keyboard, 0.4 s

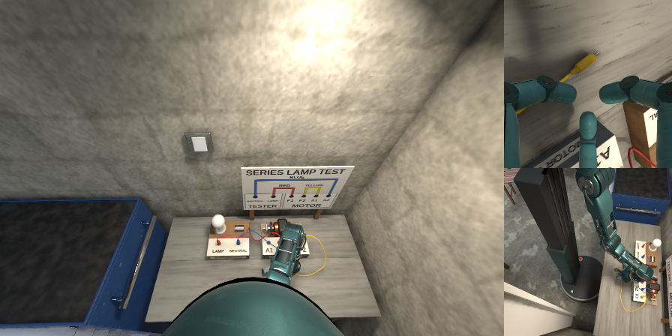R 74 896 217, -52 84 -13, -64 -28 71, 27, tips 0 -22 136, 19 11 137, -19 11 137. Base. Camera 955, 0 74 67, 100 0 0

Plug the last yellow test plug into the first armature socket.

> a21 f25 s19 k2 e2 j4
